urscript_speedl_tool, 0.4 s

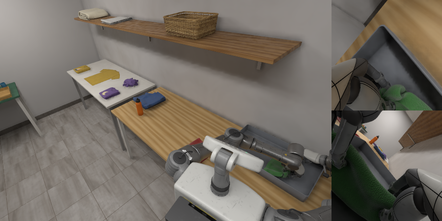R 790 1068 810, -12 86 49, -67 -44 60, 6, tips 18 44 133, 25 66 136, 6 66 136, -12 60 132. L 676 1067 713, -14 86 50, -67 -45 59, 8, tips 17 -40 134, 25 -64 135, 6 -65 136, -11 -62 132. Base. Camera 1131, -5 58 81, 100 9 0

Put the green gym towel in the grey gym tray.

speedl(in_tool([0.014, -0.042, 0.036, -0.11, -0.01, 0.00]), a=5) # right
rq_move(255) # right
set_thumb([0.000, 0.000, 0.000]) # right
set_index([0.000, 0.000, 0.000]) # right
set_middle([0.000, 0.000, 0.000]) # right
set_ring([0.000, 0.000, 0.000]) # right
speedl(in_tool([0.014, -0.046, 0.033, -0.23, 0.00, 0.02]), a=5) # left
rq_move(255) # left
set_thumb([0.000, 0.000, 0.000]) # left
set_index([0.000, 0.000, 0.000]) # left
set_middle([0.000, 0.000, 0.000]) # left
set_ring([0.000, 0.000, 0.000]) # left
set_base([0.000, 0.000, 0.000])
